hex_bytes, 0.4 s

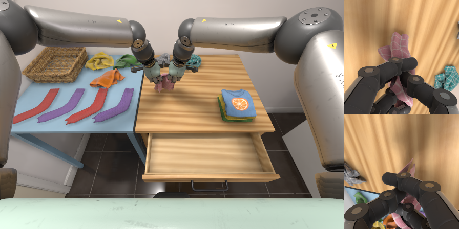R 5 491 589, -16 90 40, -7 40 -92, 0, tips 0 -3 140, 23 -15 139, 0 12 149, -23 -11 141. L -76 495 588, 15 91 39, -7 -39 92, 0, tips 0 5 143, 23 10 140, 0 -13 148, -23 6 144. Base. Head 0 54. Camera 1445, 0 82 58, 100 0 0

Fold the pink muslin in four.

82B73B97483B7FC80AFFF8008008008008008008008008008008008008288C79707B97EC804FFF800800800800800800800800800800800800800800800800800
